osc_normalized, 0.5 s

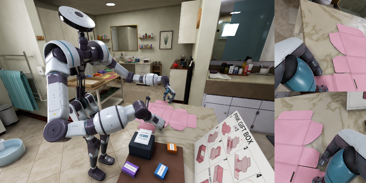R 685 -97 34, -23 63 -74, 94 -6 -34, 16, tips 21 33 153, 23 83 155, 9 54 93. L 700 326 24, -26 -76 -60, -94 5 33, 15, tips 21 -32 153, 23 -82 155, 8 -54 93. Base. Camera 834 -812 585, -34 86 -38, 93 36 -3

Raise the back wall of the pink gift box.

[-0.041, 0.054, -0.045, 0.000, 0.000, 0.000, 0.74, 0.000, 0.000, 0.000, 0.000, 0.000, 0.000, 0.000, 0.000, 0.000, 0.049, -0.008, 0.005, 0.004, -0.004, -0.009, 0.69, 0.000, 0.000, 0.000, 0.000, -0.007, -0.003, 0.000, 0.000, 0.000, 0.000, 0.000, 0.000]
